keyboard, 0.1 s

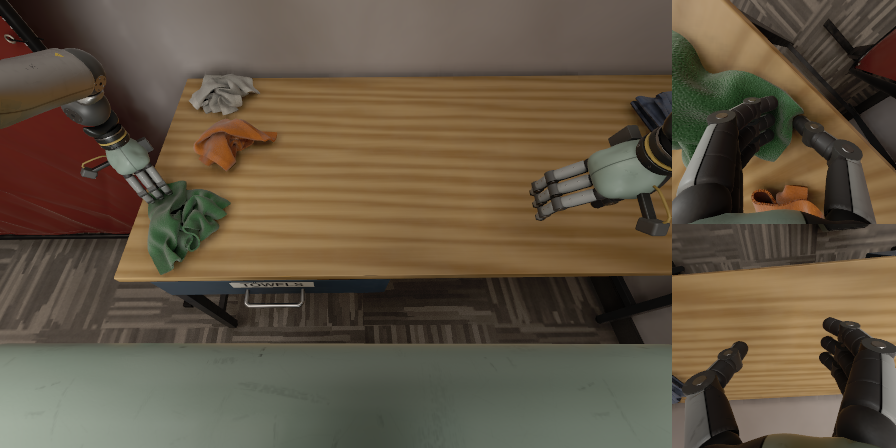R 402 427 286, -1 98 19, -100 -1 -1, 86, tips 0 -53 145, 23 51 146, 0 51 147, -23 51 147. L -462 625 454, 14 98 -17, -60 22 77, 21, tips 0 20 145, 23 -16 147, 0 -18 147, -23 -19 147. Base. Head 0 60. Camera 1427, 0 87 49, 100 0 0

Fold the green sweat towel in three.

R> x1 L> x9 thumb 0 -1 0 index 0 1 0 middle 0 1 0 ring 0 1 0
